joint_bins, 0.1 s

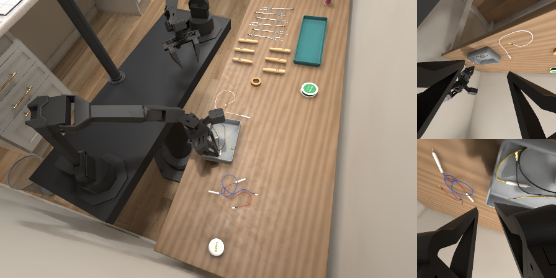R joints 41 11 107 -38 41 26, 467 -225 87, 58 -3 -81, -50 77 -39, 26. L joints 80 -5 118 -54 36 74, 228 60 166, 57 -52 -64, 68 74 0, 66. Camera 653 -506 818, -28 38 -88, 90 42 -11

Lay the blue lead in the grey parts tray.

126 124 142 97 120 170 100 128 128 128 128 128 128 255
